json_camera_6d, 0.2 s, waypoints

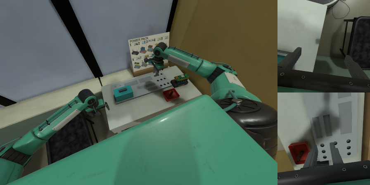R 140 -161 771, 1 55 83, -36 -78 52, 31. L -284 141 684, 0 55 83, -91 34 -23, 110. Base. Camera 1493, 0 -55 -83
{"right": {"position": [0.140, -0.161, 0.771], "rotation": [-0.932, 0.308, -0.193, -0.363, -0.775, 0.517], "gripper": 0.031}, "left": {"position": [-0.284, 0.141, 0.684], "rotation": [0.408, 0.760, -0.506, -0.913, 0.339, -0.228], "gripper": 0.110}, "base": [0.000, 0.000, 0.000]}

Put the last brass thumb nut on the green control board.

{"right": {"position": [0.074, -0.150, 0.769], "rotation": [-0.859, 0.427, -0.282, -0.512, -0.716, 0.474], "gripper": 0.031}, "left": {"position": [-0.284, 0.141, 0.684], "rotation": [0.408, 0.760, -0.506, -0.913, 0.340, -0.226], "gripper": 0.110}, "base": [0.000, 0.000, 0.000]}
